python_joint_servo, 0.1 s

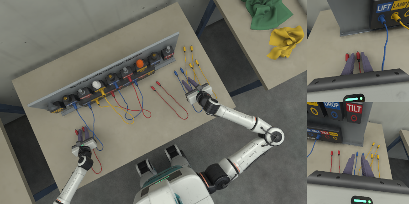R joints 126 82 -123 124 -118 57 50, 528 -369 155, 71 0 -71, 0 -100 0, 25. L joints 97 65 -120 116 -146 47 78, 566 305 19, 71 -2 -71, -3 -100 0, 26. Torso joints 306. Base. Camera 389 -86 1284, 10 -6 -99, -46 -89 0
right.servo_j([2.204, 1.438, -2.148, 2.159, -2.051, 1.000, 0.876])
right.gripper.move(0.025)
left.servo_j([1.689, 1.131, -2.088, 2.023, -2.555, 0.817, 1.362])
left.gripper.move(0.026)
torso.move(0.306)
base.move(0.000, 0.000, 0.000)

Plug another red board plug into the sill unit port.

right.servo_j([2.203, 1.438, -2.149, 2.159, -2.053, 0.998, 0.877])
left.servo_j([1.688, 1.131, -2.088, 2.022, -2.556, 0.817, 1.363])
left.gripper.move(0.000)
